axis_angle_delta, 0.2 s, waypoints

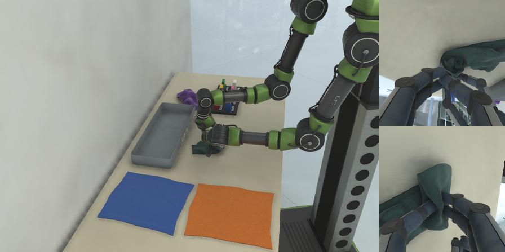R 465 -189 47, -52 17 -84, -79 27 55, 5, tips 0 -16 145, 12 6 148, -12 5 148. L 476 -118 71, -35 -57 -74, 85 -52 0, 0, tips 0 5 145, 12 -4 147, -12 -4 147. Base. Camera 718 1218 1080, -7 -83 -55, -99 11 -4

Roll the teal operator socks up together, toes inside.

right position: 1.3 -0.3 -0.3; rotation: 0.24 0.88 0.41 8.6; gripper: 0.0; thumb: 0.0 1.5 -0.6; index: 0.0 -1.2 -0.6; middle: 0.0 -1.3 -0.6
left position: 0.6 -0.1 -0.1; rotation: -0.02 0.10 0.99 0.7; thumb: 0.0 -0.1 0.0; index: 0.0 0.1 0.0; middle: 0.0 0.1 0.0
base: 0.0 0.0 0.0
